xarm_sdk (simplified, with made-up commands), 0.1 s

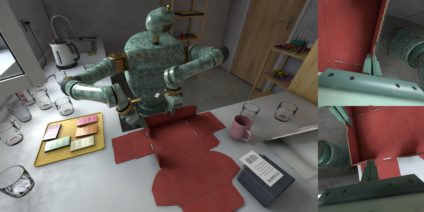R 570 -201 888, -2 48 -88, 100 4 0, 0. L 508 -34 861, 2 0 -100, -100 -2 -2, 3. Base. Camera 1051 -296 1369, -75 26 -61, 33 94 -1
right.set_servo_cartesian([569.6, -201.1, 888.4, -179.8, -28.9, 92.2])
right.set_gripper_position(0)
left.set_servo_cartesian([508.0, -34.3, 860.9, -179.0, -0.3, -89.0])
left.set_gripper_position(20)
base.move(0.0, 0.0, 0.0)

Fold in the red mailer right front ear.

right.set_servo_cartesian([586.0, -214.1, 913.2, -179.8, -22.3, 92.2])
right.set_gripper_position(39)
left.set_servo_cartesian([506.6, -33.7, 850.3, -180.0, 0.0, -89.8])
left.set_gripper_position(0)
base.move(0.0, -0.1, 0.0)
